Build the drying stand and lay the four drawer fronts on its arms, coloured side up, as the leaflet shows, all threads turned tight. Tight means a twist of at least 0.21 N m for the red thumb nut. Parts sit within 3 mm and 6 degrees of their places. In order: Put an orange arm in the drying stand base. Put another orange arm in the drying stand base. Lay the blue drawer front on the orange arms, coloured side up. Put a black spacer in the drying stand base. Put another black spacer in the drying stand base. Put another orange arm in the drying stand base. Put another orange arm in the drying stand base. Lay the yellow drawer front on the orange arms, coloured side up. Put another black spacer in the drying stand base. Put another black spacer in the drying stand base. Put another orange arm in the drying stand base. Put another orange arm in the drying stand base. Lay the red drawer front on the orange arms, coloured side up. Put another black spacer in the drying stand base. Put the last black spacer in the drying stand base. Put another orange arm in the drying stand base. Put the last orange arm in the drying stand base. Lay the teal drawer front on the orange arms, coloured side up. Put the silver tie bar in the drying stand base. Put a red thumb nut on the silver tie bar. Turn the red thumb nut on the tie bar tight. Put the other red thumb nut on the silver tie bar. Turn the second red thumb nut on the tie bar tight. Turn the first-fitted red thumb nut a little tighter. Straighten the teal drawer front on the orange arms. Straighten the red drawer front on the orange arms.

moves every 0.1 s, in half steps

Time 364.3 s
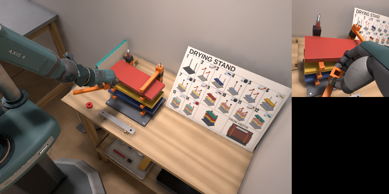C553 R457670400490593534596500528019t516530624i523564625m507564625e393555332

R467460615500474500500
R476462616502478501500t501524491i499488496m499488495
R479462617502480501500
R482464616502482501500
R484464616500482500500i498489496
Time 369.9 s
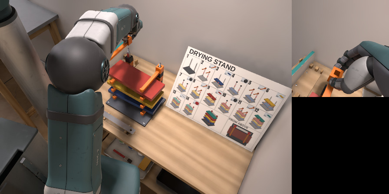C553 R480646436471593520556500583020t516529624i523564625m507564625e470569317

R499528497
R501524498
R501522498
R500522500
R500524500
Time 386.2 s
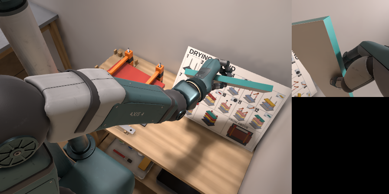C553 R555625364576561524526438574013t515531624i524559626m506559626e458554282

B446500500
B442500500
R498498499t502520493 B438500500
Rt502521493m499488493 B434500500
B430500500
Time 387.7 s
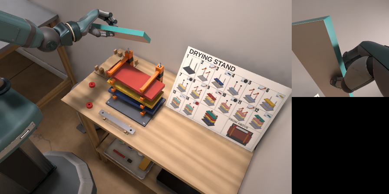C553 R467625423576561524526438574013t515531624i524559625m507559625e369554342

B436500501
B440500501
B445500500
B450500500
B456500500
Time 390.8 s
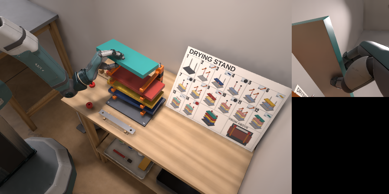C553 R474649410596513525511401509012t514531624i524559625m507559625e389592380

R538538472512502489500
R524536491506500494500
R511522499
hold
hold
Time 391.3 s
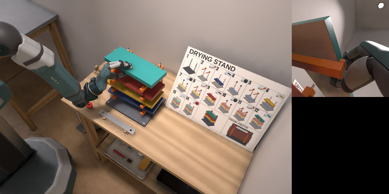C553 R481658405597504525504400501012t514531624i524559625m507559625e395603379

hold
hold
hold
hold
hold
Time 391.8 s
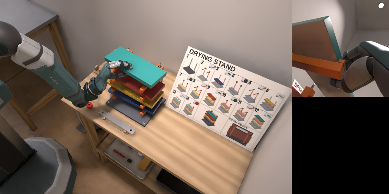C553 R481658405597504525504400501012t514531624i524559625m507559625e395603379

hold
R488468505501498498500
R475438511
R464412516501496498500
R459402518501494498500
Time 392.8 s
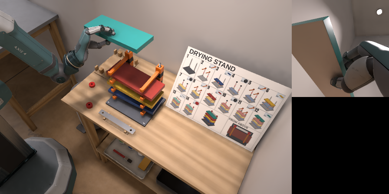C553 R467621413595502531502400501012t514531624i524558625m507559625e373573378

R475436513
R485462508
hold
hold
hold
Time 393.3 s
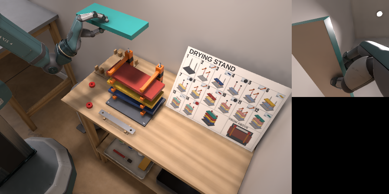C553 R463613415594501533501400501012t514531624i524558625m507559625e366568376

hold
B501500500
B510500500
B525500500
B539500500
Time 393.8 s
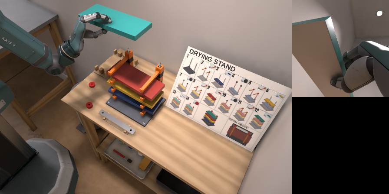C553 R468612412594501533501400501012t514531624i524558625m507559625e369568374

Rt504521493m499487494 B544500500
B539500500
B526500500
hold
hold
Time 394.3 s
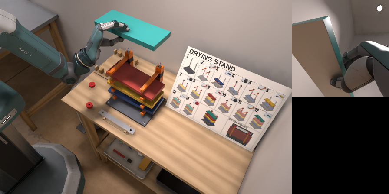C553 R480613403594501533501400501012t515531624i524558625m507559625e383568365

hold
hold
Rt503520494
hold
hold
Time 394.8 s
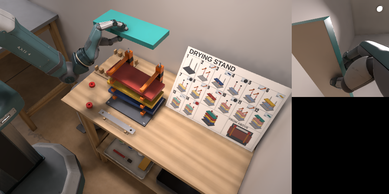C553 R480613404594501533501400501013t515531624i524558625m507559625e382568365

hold
Rt503520493i499493497m499489494
R498504499e500506500
R498518499t503519493e500518500
R500532500t503521493m499488494e500534500
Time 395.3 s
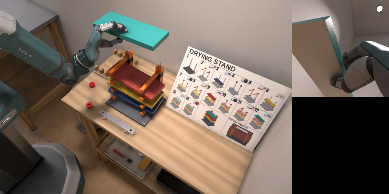C553 R479615404594501533501400501013t515531624i524558625m507559625e383570365

R500544500t503522492i499492497e502544501
R500552500t503523492m498487493e506550502
R501552498e506550502
R501546498m499487493e502546501
R498542499e498542499
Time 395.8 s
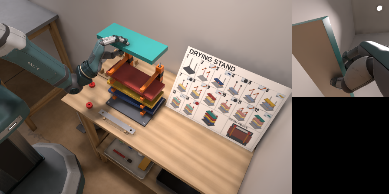C553 R480628404594501533501400501012t514531624i525558625m505559625e384582366

R498542499e500544500
R500542500e500544500
R501542498e500544500
R499544497e500544500
R498542499e498542499
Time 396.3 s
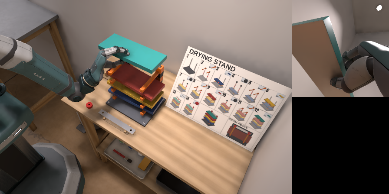C553 R480640404594501533501400501012t514531624i525558625m506559625e384593366

R500538500e496542499
R500528500e490538497
R501516498e492524498
hold
R498498499
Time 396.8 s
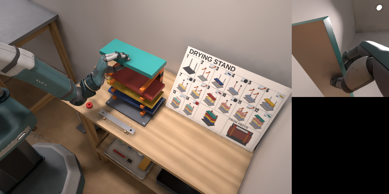C553 R480645404594501533501400501012t514531624i525558625m506559625e382601365

R498500499
hold
hold
R502518501
R503536503
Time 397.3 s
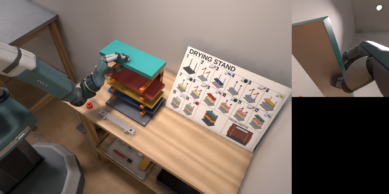C553 R480648404594501533501400501012t514531624i525558625m506559625e383601366

R506546506
R505544506503498499500
R503538503
R504530501
R502516501
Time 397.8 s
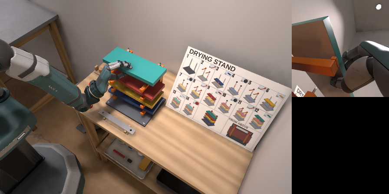C553 R481657405594501534501400500012t514531624i525558625m506559625e391608368

hold
hold
hold
R498512499t505523492i498492497m499488494
R498524499
R500528500
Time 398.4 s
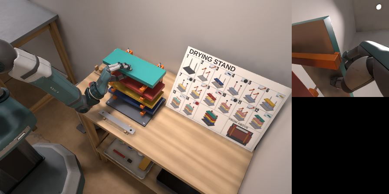C553 R481660405594501534501400500012t515531624i525558625m505558625e393610369

R500522500
R498518499
R498514499
R501508498
hold
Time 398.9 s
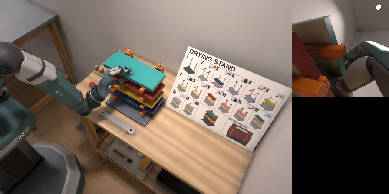C553 R481665405594500534500400500012t516531624i525559625m505558625e396613370

Rt503523492i498490496
hold
R500500500499500502500t502518494i498492497m500491495
R500500500496500507500t501506498i499497499m500497498
R500498500493500515500t500499500i500501500m500501500
R500498500493500521500t500497500i500503500m500503500
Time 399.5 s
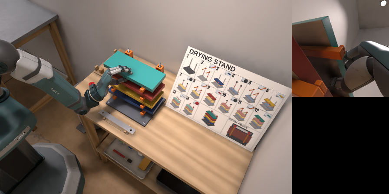C553 R481665405594508534507400503016t515530624i525560625m505560625e394611370

R501498498493500521500t500495500i500505500m500504500
R501498498496500513500t500491500i500510500m500511500
Rt500495500m501510500
Ri499505500m501506500
Rm501501500
R498500499
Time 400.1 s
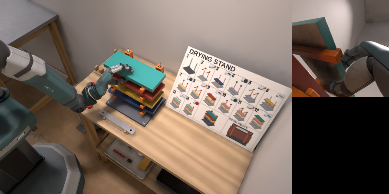C553 R481665405593516534515401505033t515523624i524571625m506571625e389606368

R493500489500502500500m500499500
R485500481
R479496472500504500500
R477496467500504500500
R468500462500506500500
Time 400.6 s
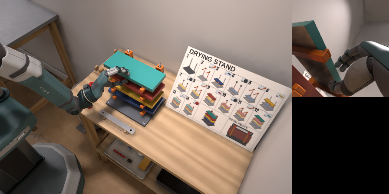C553 R478665401593516532515401505033t515523624i524571625m506570625e387604366

R457508463
R447524468
R443538475500502500500
R446540479
R455532484
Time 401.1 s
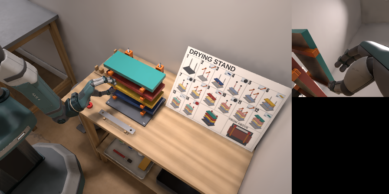C553 R464671392594516529516401505033t515523624i524571625m506570625e388605365

R473520492
R490508497
hold
hold
R500496500
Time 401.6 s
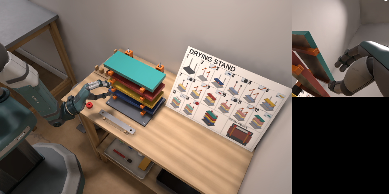C553 R460673391594516529516401505033t515523624i524571625m506570625e389606365

R500486500e502488501
R500472500e502472501
R500458500e502460501
R500448500e494450498
R500444500e492448498
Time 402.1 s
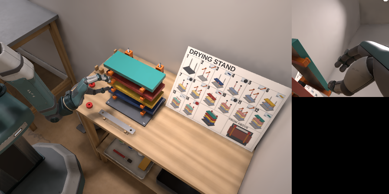C553 R461665391594516529515401505033t515523624i524571625m506570625e389598365

R500450500e494452498
R500454500e498456499
R500458500e502458501
R500458500e504458501
R500458500e502458501
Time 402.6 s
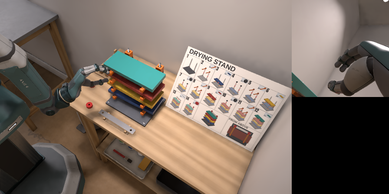C553 R461652391594516529516401505033t515523624i524571625m506570625e388586365

R500458500e500458500
R498458499e500458500
R500456500e502458501
R500462500e508462502
R500476500e511474504
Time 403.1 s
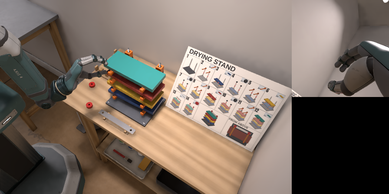C553 R460641391594516529515401505033t515523624i524571625m506570625e389575365

hold
hold
hold
hold
hold
B501500500
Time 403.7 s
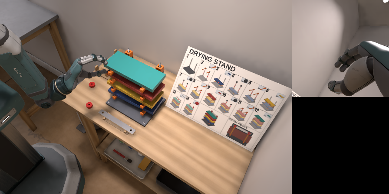C553 R460641391594516529516401505033t515523624i524571625m506570625e390573365

B507500500
B517500500
B528500500
B538500500
B547500500
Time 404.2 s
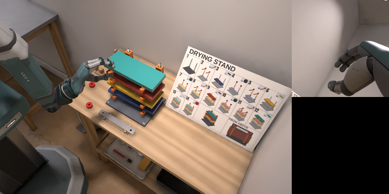C553 R469641385594516529515401505033t515523624i524571625m506570625e398573359

B555500500
B562500500
B567500500
B570500501
B571500501
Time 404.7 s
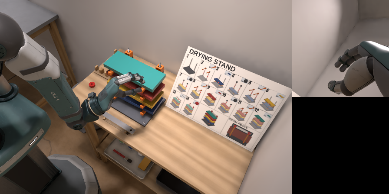C553 R492641370594516529516401505033t515523624i524571625m506570625e425573342

B571500500
B568500500
B564500500
B559500500
B552500500
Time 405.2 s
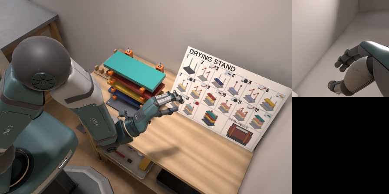C553 R524641349594516529516401505033t515523624i524571625m506570625e453573323

B543500500
B533500500
B522500500
B512500500
hold
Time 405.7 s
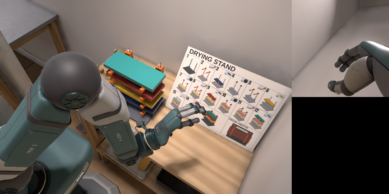C553 R537641340594516529516401505033t515523624i524571625m506570625e466573314

hold
R499500504499500502500t500498500i500502500m500502500
R504504528496494513500t500494500i500506500m500507500
R505510558492488525500m500506500
R497514583487482536500
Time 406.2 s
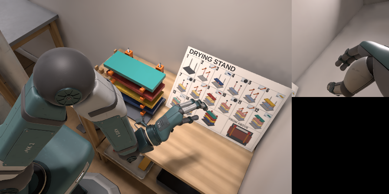C553 R538642344592522532521403507040t515519624i524574625m506575625e463571315

R486518596482480543500
R470520600479478546500
R454520599477476547500
R438518589475476546500
R426516579473476544500
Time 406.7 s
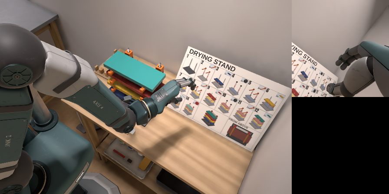C553 R531648368570559539552420529045t515517624i524577625m506577625e443560315

R414516567472478541500
R406514558472478541500
R399510546471478539500
R395506534469478536500
R391504520470480535500
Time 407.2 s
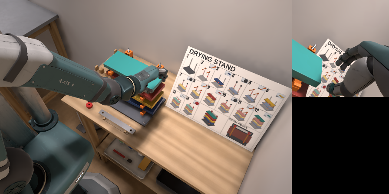C553 R504653382534590529567456560045t515517624i524577625m506577625e425554307

R390504509471480533500
R391508501471482531500
R394516496470482528500
R408542494473484525500
R428570496477486520500
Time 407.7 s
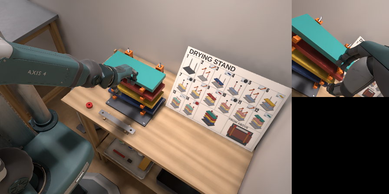C553 R477658380507599508563490577045t515517624i524577625m506577625e415553299

R457594503483492513500
R479606506491496508500
R491610503
R492608498
R492596491
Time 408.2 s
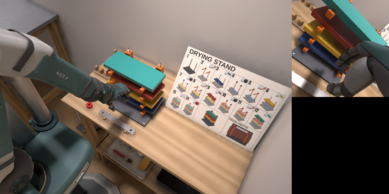C553 R471684380500600500560500580045t515517624i524577625m506577625e429557318

R489584488
R492564487
R491548489
R494526492
hold
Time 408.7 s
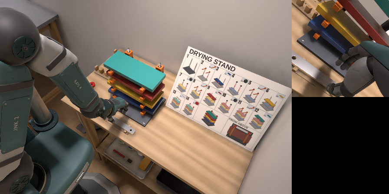C553 R469700378500600500560500580045t515517624i524577625m506577625e438564330

hold
hold
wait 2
R502500501
hold
hold
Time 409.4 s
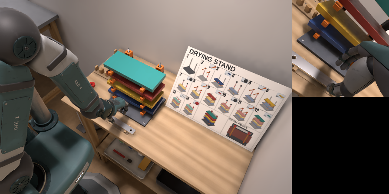C553 R469700378500600500560500580045t515517624i524577625m506577625e438564330

R500500500
hold
R499504502
R491520508500496500500
R485538514500494500500
R485546514500494500500
